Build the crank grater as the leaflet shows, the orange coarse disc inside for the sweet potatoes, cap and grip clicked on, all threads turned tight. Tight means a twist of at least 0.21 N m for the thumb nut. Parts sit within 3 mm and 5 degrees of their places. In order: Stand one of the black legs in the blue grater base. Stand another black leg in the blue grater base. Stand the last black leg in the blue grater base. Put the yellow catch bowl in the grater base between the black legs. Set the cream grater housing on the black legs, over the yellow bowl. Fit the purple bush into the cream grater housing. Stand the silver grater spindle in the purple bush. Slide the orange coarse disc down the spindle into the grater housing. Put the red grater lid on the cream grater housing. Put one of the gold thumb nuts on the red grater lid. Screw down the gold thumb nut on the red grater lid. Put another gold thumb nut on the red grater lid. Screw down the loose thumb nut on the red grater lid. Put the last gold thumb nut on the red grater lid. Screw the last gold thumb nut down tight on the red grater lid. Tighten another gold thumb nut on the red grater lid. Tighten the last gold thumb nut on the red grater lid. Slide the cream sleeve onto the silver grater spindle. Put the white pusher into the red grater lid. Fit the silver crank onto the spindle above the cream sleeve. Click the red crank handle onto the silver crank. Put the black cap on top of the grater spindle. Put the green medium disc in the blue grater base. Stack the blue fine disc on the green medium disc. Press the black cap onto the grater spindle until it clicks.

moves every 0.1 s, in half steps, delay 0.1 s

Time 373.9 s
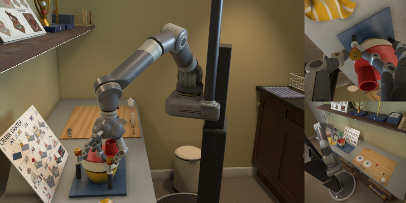C516 R461633499499599511408495540029t500473675i530595676m500525677r470595676e520522559

R500498500
R500482500m500502500
R499462502i500505497m500502500r500505497
R504440508t500499500i500516491r500516491
R507428515i500520488r500520488
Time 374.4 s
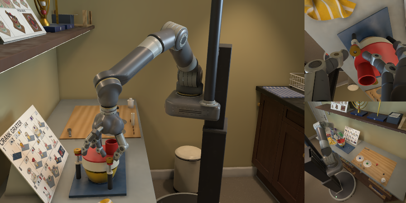C516 R461625500499599511409495540033t500471675i530601673m500528677r470601673e521519562

R516438533i500519488r500519488
R524456556t500499501i500514490r500514490
R530476581500500500500i500509493r500509493
R531492603i500505496m500500501r500505496
R524504615
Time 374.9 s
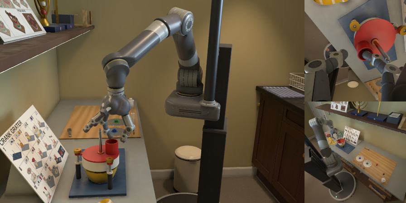C516 R467615518499600510409495540035t500470676i530623658m500528678r470623658e529502576

R516510619500502500500i500502499r500501499
R512514619e518456562
R507516620499502497500e514464561
R505516619r500501499e508468560
R503516620500502500500
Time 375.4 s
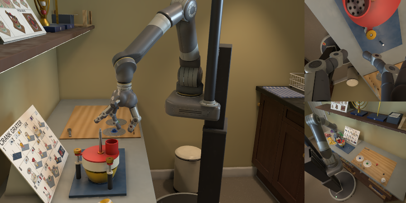C516 R470619551500600508409496541035t500470676i530623658m500528678r470624657e533490594

R501516620500502500500i500502498
R501518620498502499500
R497518618
R497516620500502500500
R498516621500502500500
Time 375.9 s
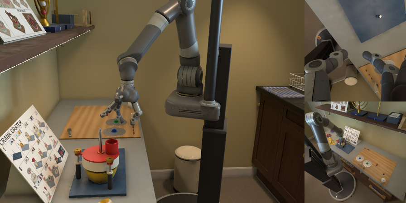C516 R470623585500600506410497543035t500470676i530623659m500528678r470625657e533484611

R499516619500502500500
R497516618500502500500
R497516618498502499500
R499518619
R497516620499502502500
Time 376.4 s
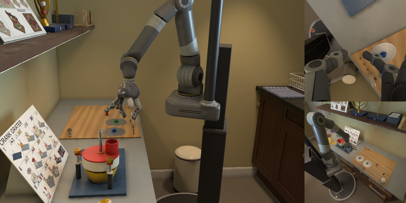C516 R470628618500600503410499544035t500470676i530623659m500528678r470625657e531482621

R497516618
R499516619500502500500e471506511
R498514621e462508510
R498514621500502500500e458510517
R498512621
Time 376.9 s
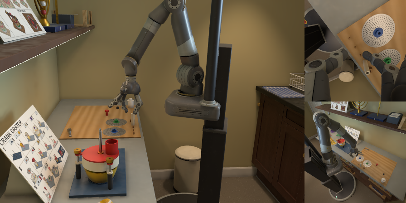C516 R470632652500600501411499546035t500470676i530623659m500528678r470625657e523483627

R500512617500500500500
R502514605498500499500
R502518588500502500500
R500524559
R499526532
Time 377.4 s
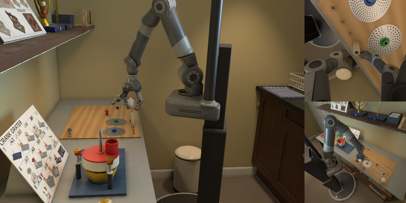C516 R470637678500600500412500547035t500470676i530623659m500528678r470625657e510488636

R500516513500500500500
R501504503
hold
hold
hold
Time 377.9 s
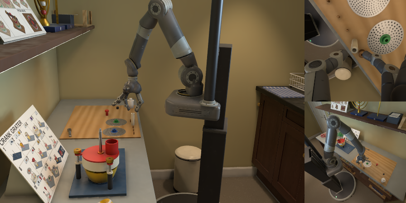C516 R470639679500600500412500547035t500470676i530623659m500528678r470625657e508489637

hold
R500512500
R500524500
R500540500
R502550501
R502546501
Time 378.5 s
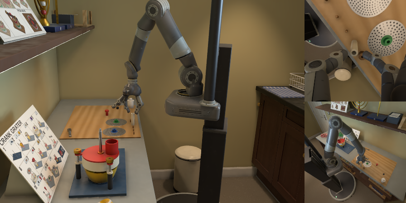C516 R470646679500600500412500547035t500470676i530623659m500528678r470625657e501493640

R502534501
R502518501
R501510498
hold
hold
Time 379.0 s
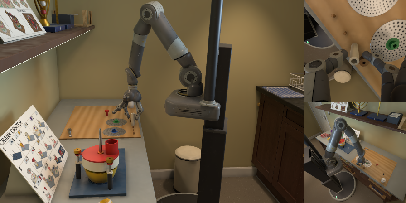C516 R470653679500600500412500547035t500470676i530623659m500528678r470625657e497496643

hold
Rt500506500i500502498m500494500
hold
Rt500506500m500494500
Rt500506500m500494500
Rt500505498i500502498m500492497r500498502
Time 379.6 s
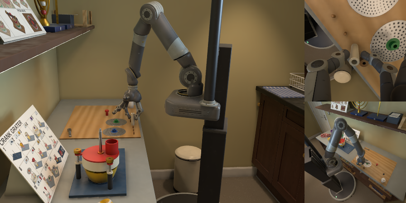C516 R470653679500600500412500547023t500476676i530622659m500522678r470625657e497496643

Rt500503500i500503497m500497500r500500501
R500496500t500504499i500502498m500493498r500498502
R500488500t500508497i500498501m500487495r500495504
R500480500t500511496i500494505m500484493r500491507
R502470501t500508497i500493506m500488495r500491507
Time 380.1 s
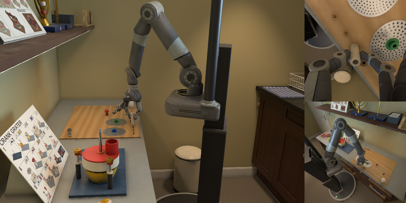C516 R470651679500600500412500547016t500479676i530618663m500518678r470619662e499495642

R500470500i500494504m500489496r500495504
R500478500i500495503r500498501
R500488500i500495503r500499500
Ri500493504m500490497r500499501
Rt500507498i500492505r500494503
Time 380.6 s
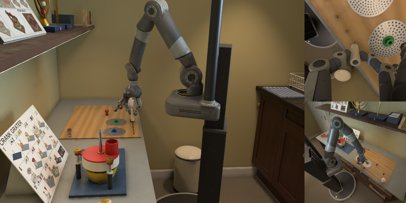C516 R470645679500600500412500547016t500479675i530608670m500518678r470608670e503492639

Ri500493504
Ri500495503r500496502
R498492493500502500500t500505498i500497501m500491497r500495503e505496487
R497480480m500492497r500495503e518490475
R495470456502506501500t500504499m500493498r500497501e533482463
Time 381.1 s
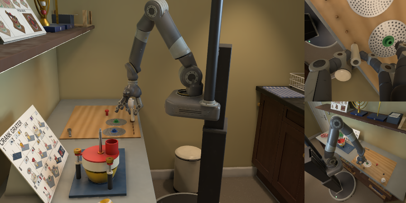C516 R470644678500600500412500548016t500479676i530599675m500518678r470601674e504491637

R491468426502510501500i500499500r500500499e542478454
R486468403500512500500i500500499r500501499e552476457
R486468393500514500500i500501499e560476475
R485464388499516502500t500504499i500504498m500494498r500502499e564476489
R485462384499516502500t500503499i500505498m500495498r500504498e556482486
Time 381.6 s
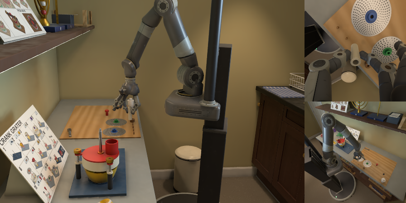C516 R467635654499600501418499557016t500479676i530599674m500519678r470600674e520484628

R484462381500516500500i500506497m500496498r500506497e547488483
R483462379500516500500i500506497m500496499r500507496
R486462382498516499500i500506497r500506497
R485462384498518499500t500505499i500502499m500493498r500502499
R483462383498518499500i500497501r500497501
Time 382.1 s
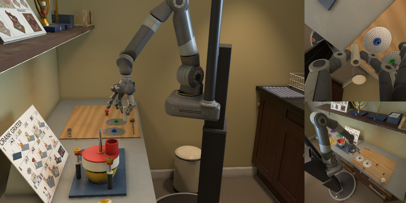C516 R462624621499600502427498569017t500479676i530608669m500519678r470609669e530482623

R482462381499516502500t500504499i500497501r500498501
R484460381499516502500t500503499m500495498r500499500
R484460381498516499500t500502499i500503498m500496499r500503498
R483462383498514499500i500506497r500505497
R483464383500514500500t500501499i500507496m500497499r500507496
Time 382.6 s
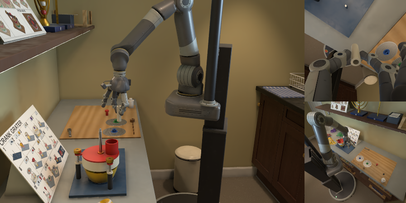C516 R458613588498600503439497580017t500479676i530607670m500519678r470607670e530483615

R484462381499516502500i500507496r500507496e493514449
R483460383499516502500i500506496r500506496
R483460383500516500500t500503499m500495498r500503498
R483460383500516500500t500505499i500498501m500493498r500499500
R483460383497514501500t500506498i500495503m500491497r500496503
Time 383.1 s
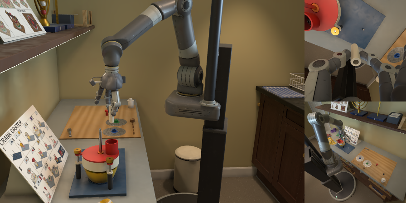C516 R453602555498600504453496588017t500478676i530616664m500519678r470616664e527489599

R483458383497514501500i500492505r500493505
R484460392500514500500i500492505m500492497r500492505
R486466403500512500500t500504499i500492505m500493498r500495503
R490480422499510502500m500494498r500497502
R493502450499506502500i500498501r500497502
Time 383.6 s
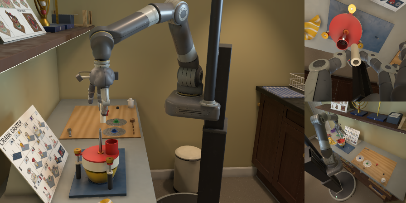C516 R449592525498600505465495593016t500479676i530605671m500519678r470607670e522498584

R494514475498504499500i500501500m500495498r500498501
R497508490t500503499i500503498r500501499
Ri500504498
R501498503i500504498r500504498
Rt500504499i500502499m500494498r500502499
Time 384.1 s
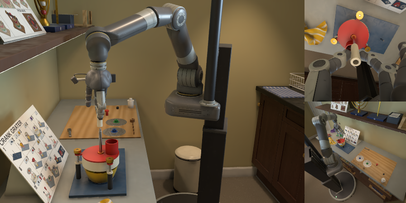C516 R448593520499600504467495594017t500479676i530607670m500519678r470607670e520501581

R499502502499500502500r500499500
R499506502r500499500
R502508501i500499500r500498501
R500512500
R500514500i500499500
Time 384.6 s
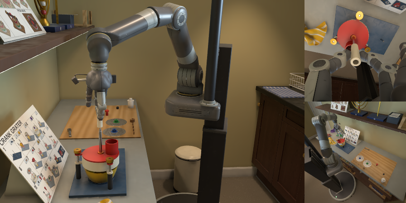C516 R448595520498600504467495594017t500479676i530608670m500519678r470607670e521501581

R499512502t500503499m500495499r500501499
R501508503i500501499r500502499
R500506500i500502499r500503498
Ri500503498m500496498r500503498
R500500500t500502499i500504498r500504498
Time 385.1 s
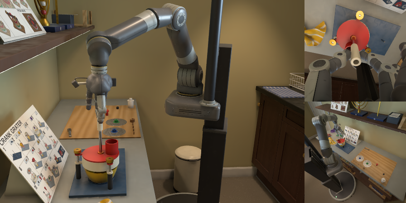C516 R448598520498600504467495594017t500479676i530608669m500519679r470608669e520501580

Ri500505497m500497499r500505497
Ri500505497m500496499r500504497
Rt500505499i500501500m500492498r500500499
R500508500t500506498i500494504m500491497r500495503
R500522500t500505498i500493504r500492505
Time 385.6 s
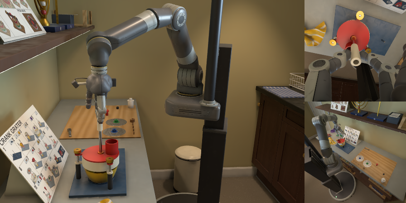C516 R448598520498600504467495594016t500479676i530614666m500519678r470612666e520501580

R500538500t500504499i500496502m500493498
R500556500t500503499i500497502m500495498r500495503e498514482
R501568503i500499501r500500501
R502570501t500502499i500501499m500496498r500503498
R500562500i500504497m500496499r500505497
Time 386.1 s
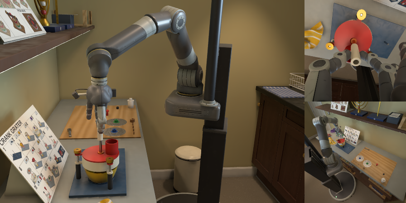C516 R448612520498600504467495594017t500479676i530607671m500519678r470606671e518506576

R500548500t500503499m500494498
R502534501t500506498i500499500m500491497r500499500
R501518503i500493504r500494503
R499506502t500503499i500496502m500495499r500497502
Rt500499500i500502499m500499500r500503499
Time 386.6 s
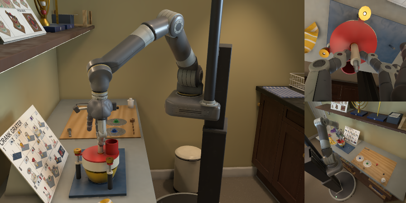C516 R448622520498600504467495594016t500479676i530605670m500518678r470606670e517508574

Rt500498500i500505497m500502500r500504498
Rt500497500i500504498m500503500
Rt500496500m500504500
Rt500494500i500504497m500506500r500504497
R500500500i500509494r500509493
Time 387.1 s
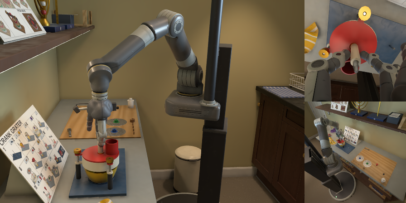C516 R448623520498600504467495594026t500474676i530610668m500523678r470610668e517508574

Rt500497500i500511492r500511491
Ri500510493r500510492
Ri500506495r500507495
Ri500504497r500504497
Ri500502498
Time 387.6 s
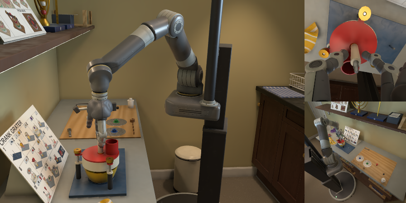C516 R448623520498600504467495594031t500471676i530623658m500526678r470625657e517508574

hold
Rr500504497
hold
R500490500r500503497
R500472500
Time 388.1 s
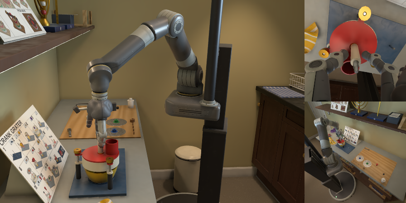C516 R448622520498600504467495594032t500471676i530624657m500526678r470625657e517508574

R502450501
R502432501
R501424503
R500428506
R501446522
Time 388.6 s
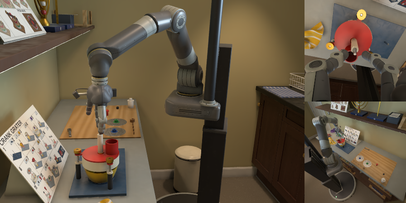C516 R448604520498600504467496594032t500471676i530624657m500526678r470625657e520502579

R501464549
R503480578
R505492604
R506500617
R505506621
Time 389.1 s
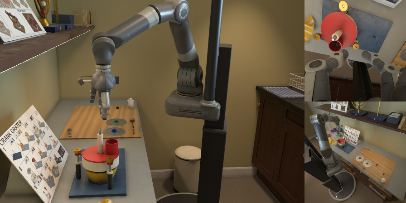C516 R449599543498600503467496594032t500471676i530624657m500526678r470625657e525492594

R504508623499500497500
R506508624
R506508624
R507510622502502501500
R507512622
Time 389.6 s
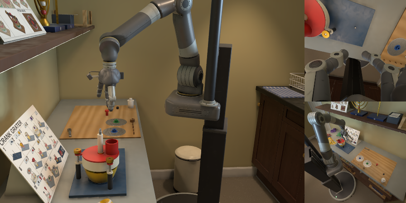C516 R451602578498600502468497595032t500471676i530624657m500526678r470625657e530484612

R504510623
R505510621501500498500
R507512622
R507514622
R507514622
